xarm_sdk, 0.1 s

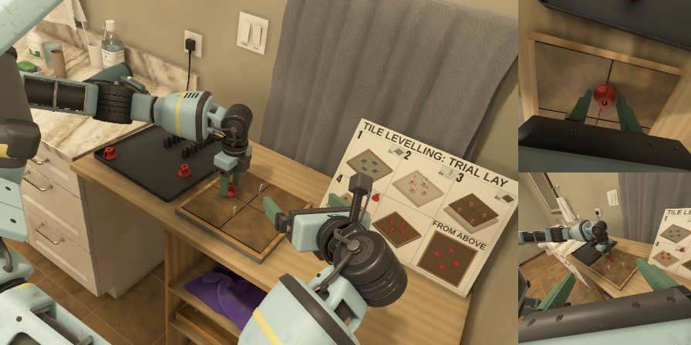R 541 -314 324, 23 92 -31, 97 -26 -4, 110. L 624 63 53, 0 0 -100, 90 44 0, 44. Base. Camera 168 -695 752, 47 66 -59, 85 -50 13
right.set_servo_cartesian([540.7, -314.2, 324.1, -172.5, -71.9, 68.0])
right.set_gripper_position(850)
left.set_servo_cartesian([624.2, 62.5, 53.1, 179.9, -0.1, 116.0])
left.set_gripper_position(342)
base.move(0.0, 0.0, 0.0)

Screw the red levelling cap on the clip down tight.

right.set_servo_cartesian([540.7, -314.2, 324.1, -172.5, -71.9, 67.9])
left.set_servo_cartesian([624.2, 62.5, 52.1, 179.9, -0.1, 133.0])
left.set_gripper_position(33)
base.move(0.0, -0.1, 0.0)
